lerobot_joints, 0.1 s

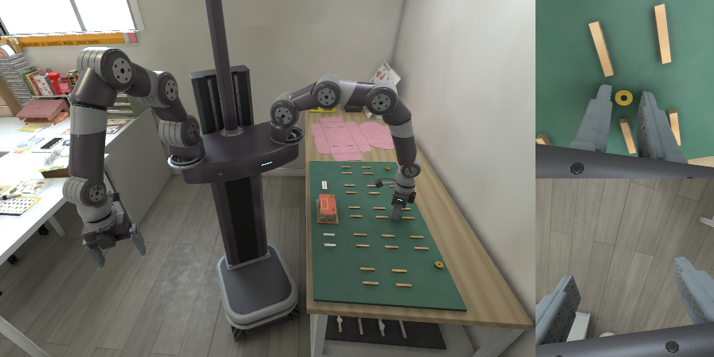R joints 38 18 27 103 0 32 -38, 341 -410 1034, 0 0 -100, 0 100 0, 94. L joints 52 62 19 77 1 23 -13, 332 535 834, 1 0 -100, -65 76 -1, 28. Torso joints 806. Base. Camera 931 -165 1621, -77 23 -59, 33 94 -5
{"right_j1.pos": 38.4, "right_j2.pos": 17.8, "right_j3.pos": 26.8, "right_j4.pos": 103.4, "right_j5.pos": 0.0, "right_j6.pos": 32.0, "right_j7.pos": -38.4, "right_grip.pos": 100, "left_j1.pos": 52.2, "left_j2.pos": 62.1, "left_j3.pos": 18.7, "left_j4.pos": 76.5, "left_j5.pos": 1.2, "left_j6.pos": 22.5, "left_j7.pos": -12.6, "left_grip.pos": 29, "t1.pos": 805.6, "forward.pos": 0.0, "left.pos": 0.0, "turn_left.pos": 0.0}

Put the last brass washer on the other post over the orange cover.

{"right_j1.pos": 38.4, "right_j2.pos": 17.8, "right_j3.pos": 26.8, "right_j4.pos": 103.4, "right_j5.pos": 0.0, "right_j6.pos": 32.0, "right_j7.pos": -38.4, "right_grip.pos": 100, "left_j1.pos": 52.1, "left_j2.pos": 63.7, "left_j3.pos": 18.7, "left_j4.pos": 75.3, "left_j5.pos": 1.2, "left_j6.pos": 22.0, "left_j7.pos": -12.5, "left_grip.pos": 29, "t1.pos": 805.6, "forward.pos": 0.0, "left.pos": -0.1, "turn_left.pos": 0.0}
